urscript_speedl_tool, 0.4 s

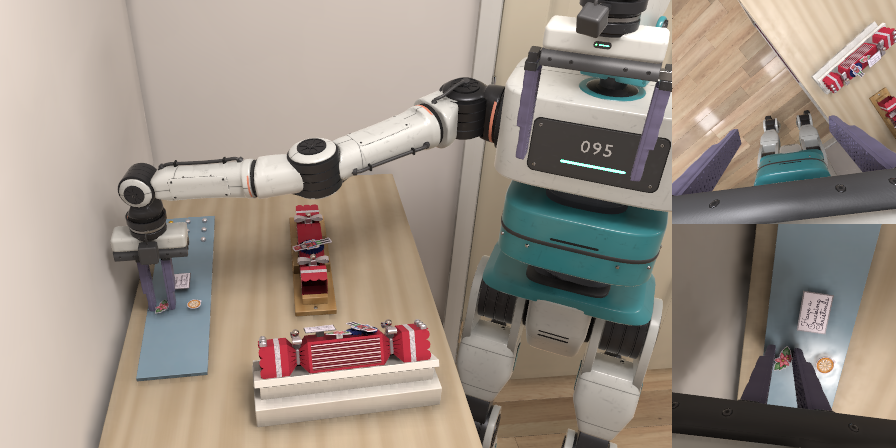R -336 834 987, 0 100 0, 99 0 12, 25. L 304 397 748, 0 100 0, -91 0 42, 128. Base. Camera 856, 0 55 83, 100 0 0

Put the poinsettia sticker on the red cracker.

speedl(in_tool([0.007, 0.017, -0.109, 0.00, 0.00, 0.00]), a=5) # right
rq_move(214) # right
speedl(in_tool([0.000, 0.000, 0.000, 0.00, 0.00, 0.00]), a=5) # left
rq_move(0) # left
set_base([0.000, 0.000, 0.000])
